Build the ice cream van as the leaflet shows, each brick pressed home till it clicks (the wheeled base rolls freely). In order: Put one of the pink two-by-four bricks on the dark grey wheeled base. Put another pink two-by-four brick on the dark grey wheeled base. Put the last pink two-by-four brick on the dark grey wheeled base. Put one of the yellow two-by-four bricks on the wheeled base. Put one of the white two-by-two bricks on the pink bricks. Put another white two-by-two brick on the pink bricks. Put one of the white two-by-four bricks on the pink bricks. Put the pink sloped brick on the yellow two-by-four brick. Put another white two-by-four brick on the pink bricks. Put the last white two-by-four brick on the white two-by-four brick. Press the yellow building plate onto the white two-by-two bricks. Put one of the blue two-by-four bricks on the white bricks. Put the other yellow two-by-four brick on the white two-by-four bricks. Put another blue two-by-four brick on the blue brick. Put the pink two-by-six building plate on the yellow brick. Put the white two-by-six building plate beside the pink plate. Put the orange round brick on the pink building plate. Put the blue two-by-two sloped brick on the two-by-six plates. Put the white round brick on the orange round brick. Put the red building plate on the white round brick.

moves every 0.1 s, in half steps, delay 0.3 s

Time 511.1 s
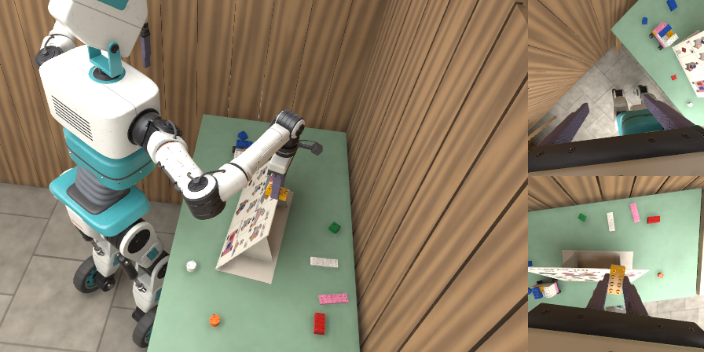C548 R539779488500600499467499405030e490725431 L416753600500600500579500438128e367719645

R484502565
R487500552503498500500
R489500551
R490502546500496500500e549562557
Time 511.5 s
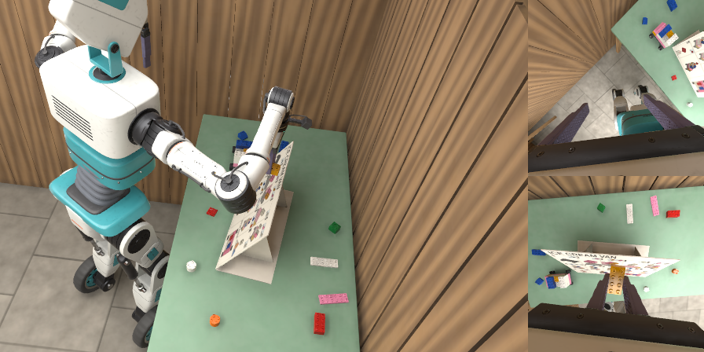C548 R534779511500600499472499404030e508732442 L416753600500600500579500438128e367719645

R493502533e530534541 Le497498500
R495500522e515504523 Le496498499
R496498517500498500500e508496515
R496498517e508496515 Le504506501
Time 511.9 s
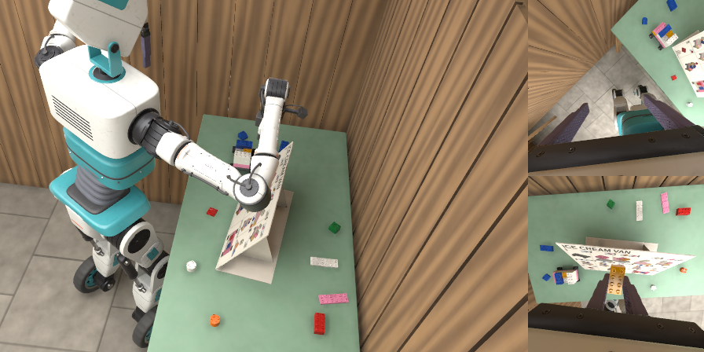C548 R531780521500600500474500404030e520744453 L416752600500600500579500438128e366719645

R497500516
R497498516
R496500515
R496500517500498500500
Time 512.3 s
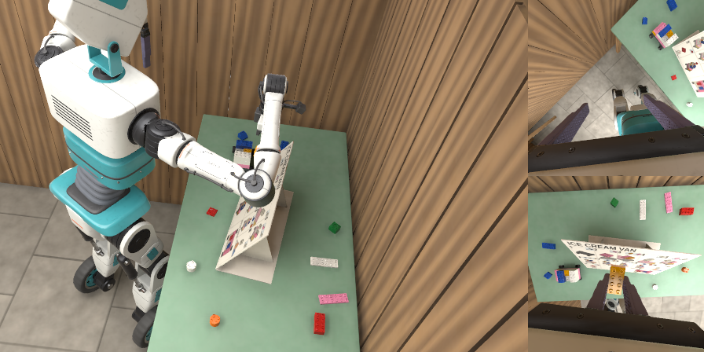C548 R530779525500600500475500403030e522745458 L416753600500600500579500438128e366719645

R496500517
R497500516
R497500516
R496500517501498498500
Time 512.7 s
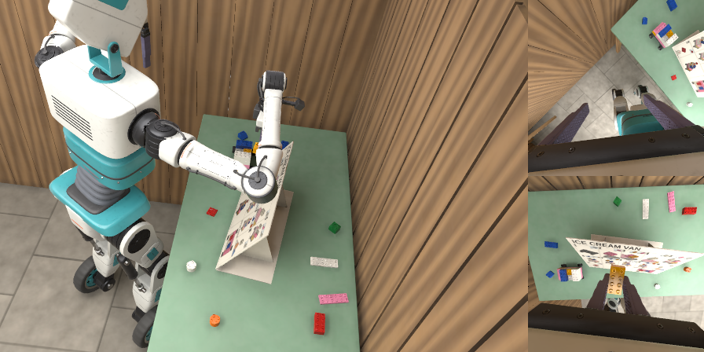C548 R530779529500600500475500403030e524745461 L416753600500600500579500438128e367720645

R496500517e505494512 Le500500500
R496500517
R488506548500498500500
R478516588500494500500e530498583 Le500500500
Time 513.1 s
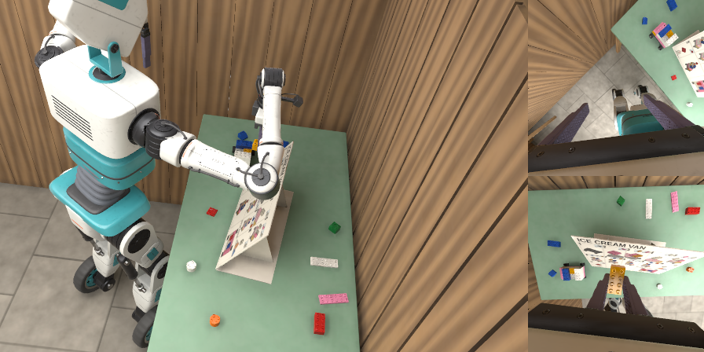C548 R529779532500600500476500403030e526745465 L416753600500600500579500438128e367720645

R474532609500492500500e526494593
R475552607502492501500e517498585
R478574591503494500500e510506572
R481590578503494500500
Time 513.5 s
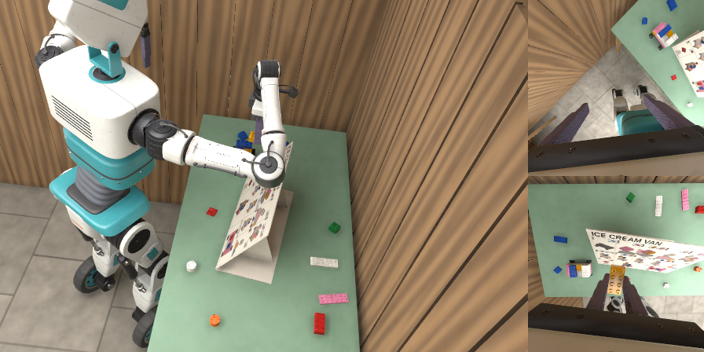C548 R525782546500600499479500402030e530745475 L416753600500600500579500438128e367720645

R483602567503492500500
R485608561503492500500
R486608559503494500500
R488608558503494500500
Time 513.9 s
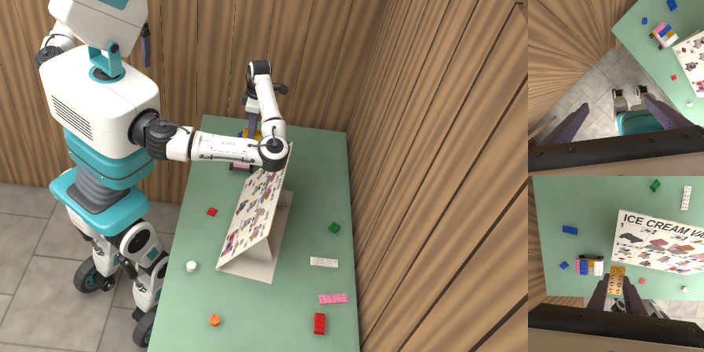C548 R521799566500600499484499401030e533746493 L416752600500600500579500438128e367720645

R488600548503492500500
R490588536503494500500
R495568522501496498500
R499550507
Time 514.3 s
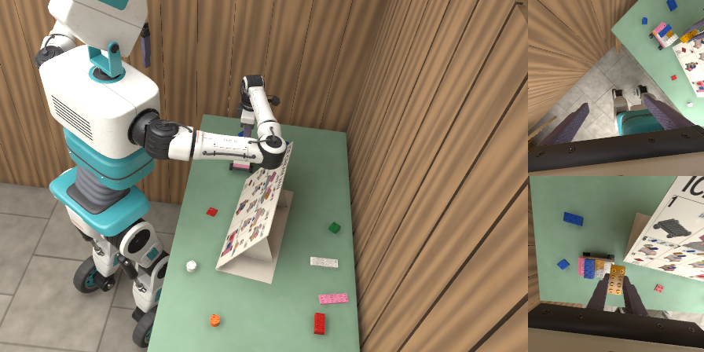C548 R517823579499600499490499401030e532756504 L416753600500600500579500438128e367720645

R502528501
R502510501
R500502500
hold
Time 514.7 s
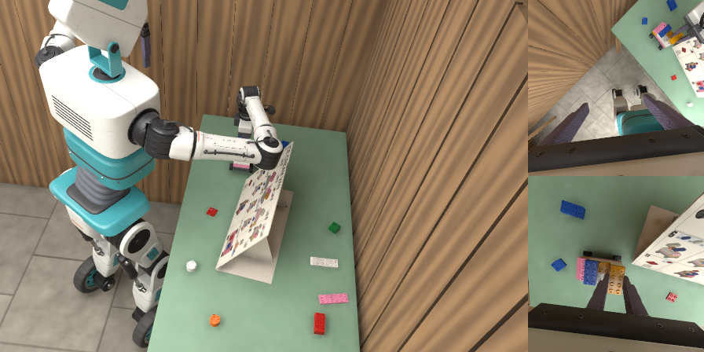C548 R517836583500600500492500400030e531763510 L416753600500600500579500438128e367720645

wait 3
R499500502
R497502503500498500500
R497504503
R499506502
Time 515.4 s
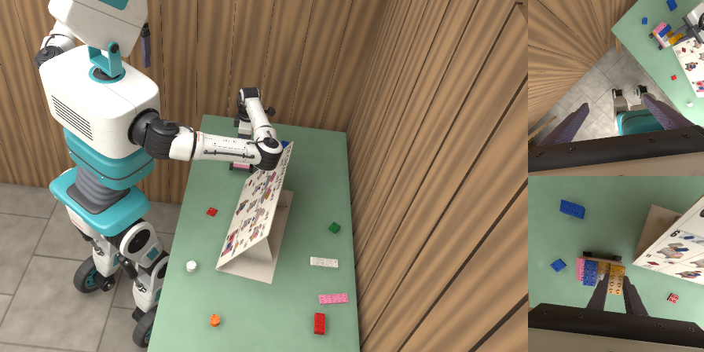C548 R517837583500600500492500400030e530763509 L416753600500600500579500438128e367720645

R500508500
R500508500
hold
hold
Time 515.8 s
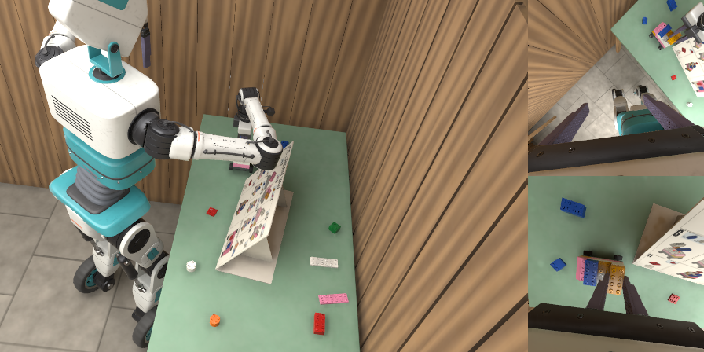C548 R516838583500600500493500400030e530764510 L416753600500600500579500438128e367720645

hold
hold
hold
R500498497
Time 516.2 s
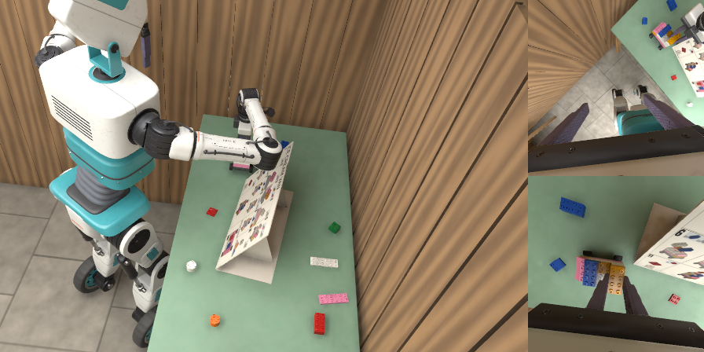C548 R516839584500600500493500400030e530764510 L416753600500600500579500438128e367720645

R498494499
hold
hold
R500504500
R500508500
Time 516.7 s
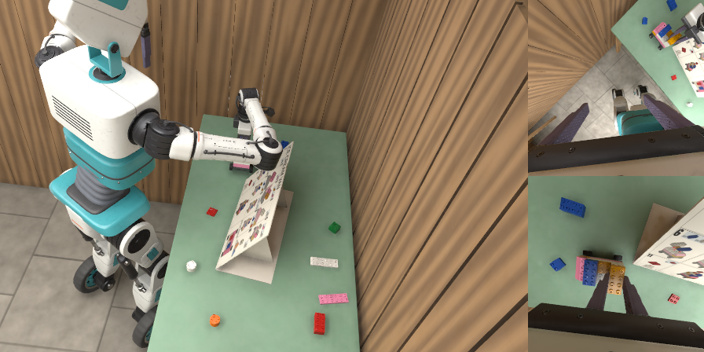C548 R516838583500600500493500400030e530764510 L416753600500600500579500438128e367720645

hold
hold
hold
hold
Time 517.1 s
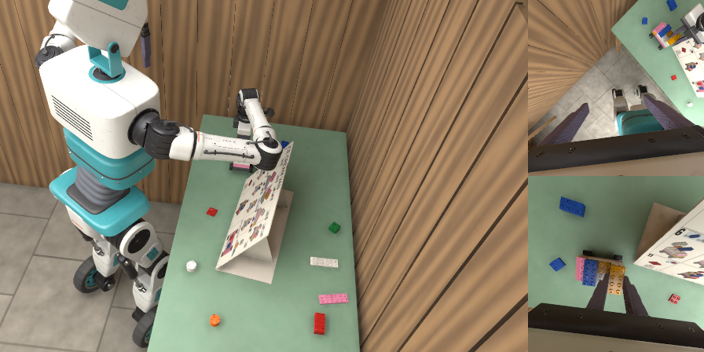C548 R516839583500600500493500400030e530764510 L416753600500600500579500438128e367720645

hold
R500512500
R500522500
R500530497
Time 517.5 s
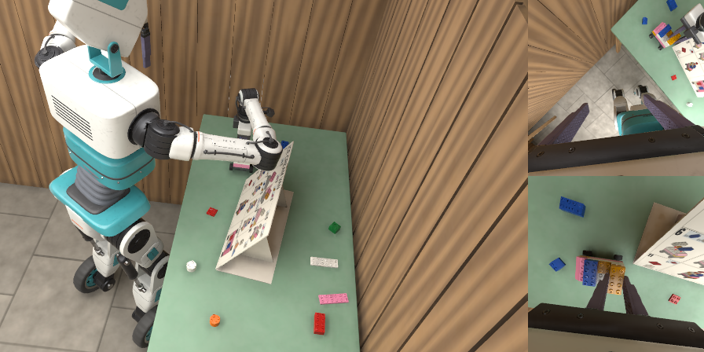C548 R516839583500600500493500400030e530764510 L416753600500600500579500438128e367720645

R500538494
R500536494
R499532492
R501518490
